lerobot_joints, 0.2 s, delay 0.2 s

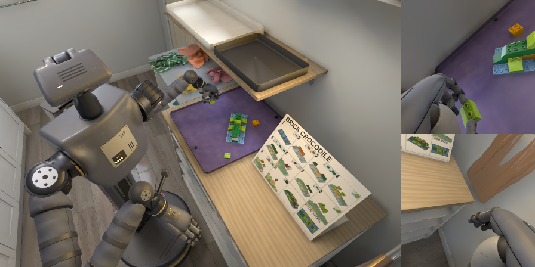R joints 64 36 -72 136 -141 101 -103, 419 -75 172, 0 0 -100, 99 15 0, 96, tips 15 -12 123, 21 106 124, 4 106 125, -13 107 122, -28 104 102. L joints -37 14 80 123 44 -83 3, 121 623 94, 0 0 -100, -58 -81 0, 15, tips 18 -25 107, 17 -67 108, 6 -43 65, -10 -41 57, -21 -40 52. Torso joints 720. Base. Camera 676 -265 976, -40 54 -74, 85 53 -7
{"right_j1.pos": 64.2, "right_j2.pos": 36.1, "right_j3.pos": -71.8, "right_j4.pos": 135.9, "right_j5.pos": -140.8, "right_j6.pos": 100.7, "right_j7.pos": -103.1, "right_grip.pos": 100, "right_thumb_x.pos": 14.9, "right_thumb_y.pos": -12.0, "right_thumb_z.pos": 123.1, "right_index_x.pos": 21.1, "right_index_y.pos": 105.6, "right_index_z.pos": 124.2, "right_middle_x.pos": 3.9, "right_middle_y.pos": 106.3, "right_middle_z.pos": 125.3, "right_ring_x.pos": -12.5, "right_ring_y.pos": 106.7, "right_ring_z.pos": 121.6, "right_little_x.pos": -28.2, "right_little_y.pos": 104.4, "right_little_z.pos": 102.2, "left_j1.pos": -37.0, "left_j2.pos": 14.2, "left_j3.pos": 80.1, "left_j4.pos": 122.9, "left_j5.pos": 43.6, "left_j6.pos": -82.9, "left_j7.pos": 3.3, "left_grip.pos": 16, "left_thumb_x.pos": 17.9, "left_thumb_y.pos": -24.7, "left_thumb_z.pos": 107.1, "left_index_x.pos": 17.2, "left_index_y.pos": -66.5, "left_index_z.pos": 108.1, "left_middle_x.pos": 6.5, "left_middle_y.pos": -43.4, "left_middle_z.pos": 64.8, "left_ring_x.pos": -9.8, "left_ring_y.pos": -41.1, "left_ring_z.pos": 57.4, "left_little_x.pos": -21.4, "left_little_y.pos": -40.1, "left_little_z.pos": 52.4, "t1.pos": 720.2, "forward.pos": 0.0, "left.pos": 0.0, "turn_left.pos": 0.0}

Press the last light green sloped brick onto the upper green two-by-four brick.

{"right_j1.pos": 64.2, "right_j2.pos": 36.1, "right_j3.pos": -71.8, "right_j4.pos": 135.9, "right_j5.pos": -140.8, "right_j6.pos": 100.7, "right_j7.pos": -103.1, "right_grip.pos": 100, "right_thumb_x.pos": 14.9, "right_thumb_y.pos": -12.0, "right_thumb_z.pos": 123.1, "right_index_x.pos": 21.1, "right_index_y.pos": 105.6, "right_index_z.pos": 124.3, "right_middle_x.pos": 3.9, "right_middle_y.pos": 106.3, "right_middle_z.pos": 125.3, "right_ring_x.pos": -12.6, "right_ring_y.pos": 106.7, "right_ring_z.pos": 121.6, "right_little_x.pos": -28.2, "right_little_y.pos": 104.3, "right_little_z.pos": 102.2, "left_j1.pos": -33.8, "left_j2.pos": 23.6, "left_j3.pos": 70.6, "left_j4.pos": 119.0, "left_j5.pos": 47.6, "left_j6.pos": -82.0, "left_j7.pos": -1.7, "left_grip.pos": 1, "left_thumb_x.pos": 19.4, "left_thumb_y.pos": -47.3, "left_thumb_z.pos": 96.4, "left_index_x.pos": 22.1, "left_index_y.pos": -44.7, "left_index_z.pos": 95.6, "left_middle_x.pos": 6.5, "left_middle_y.pos": -44.4, "left_middle_z.pos": 63.1, "left_ring_x.pos": -10.7, "left_ring_y.pos": -42.7, "left_ring_z.pos": 55.9, "left_little_x.pos": -21.7, "left_little_y.pos": -41.8, "left_little_z.pos": 50.7, "t1.pos": 720.2, "forward.pos": 0.0, "left.pos": 0.0, "turn_left.pos": 0.0}
